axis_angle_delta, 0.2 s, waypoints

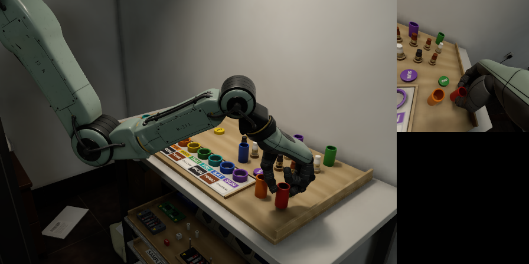R 678 -71 78, 0 0 -100, 100 7 0, 24, tips 20 34 148, 31 77 150, 8 78 150, -13 49 78. Base. Camera 485 -733 528, -1 90 -43, 100 1 0

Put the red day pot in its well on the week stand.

position: -0.6 0.9 3.5; rotation: -0.01 -0.03 1.00 1.4; gripper: 0.8; thumb: 0.1 1.4 -0.4; index: -0.1 -0.7 -0.2; middle: 0.0 -0.6 -0.2; ring: 0.0 0.0 -0.3
base: 0.0 0.0 0.0
